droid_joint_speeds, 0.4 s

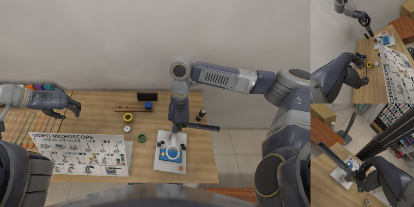R joints 30 73 -97 96 99 -97 -114, 335 -102 304, 14 1 -99, -99 -4 -14, 28, tips 15 26 124, 24 68 125, 6 69 125, -10 43 56, -22 41 51. L joints 95 45 -64 108 87 -108 -62, 323 331 371, 0 0 -100, -36 93 0, 34, tips 15 -22 124, 24 -71 126, 6 -71 125, -10 -40 66, -21 -39 60. Torso joints 829. Base. Head 0 60. Camera 100 1 853, 49 0 -87, 0 -100 0

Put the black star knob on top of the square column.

[-0.04, -0.01, -0.01, -0.10, 0.07, -0.04, -0.05, 0.69, -0.005, -0.064, 0.019, 0.004, 0.034, 0.008, 0.000, 0.035, 0.011, 0.000, 0.000, 0.000, 0.000, 0.000, 0.000, 0.00, 0.00, 0.00, 0.00, 0.00, 0.00, 0.00, 0.65, 0.000, 0.000, 0.000, 0.000, 0.000, 0.000, 0.000, 0.000, 0.000, 0.000, 0.000, 0.000, 0.000, 0.000, 0.000, 0.001, 0.000, 0.000, 0.000, 0.00, 0.00]
